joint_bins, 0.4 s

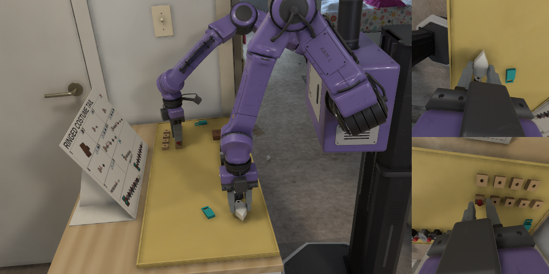R joints 118 12 35 76 -26 -67 30, 585 -137 840, 0 0 -100, 40 -91 0, 27. L joints 152 -1 0 135 10 -20 99, 356 245 824, 0 0 -100, 99 15 -1, 35. Torso joints 686. Base. Camera 328 1081 1500, 11 -87 -48, -99 -8 -8

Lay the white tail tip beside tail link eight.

125 127 127 127 126 131 127 73 124 122 135 126 132 130 132 59 128 128 128 128
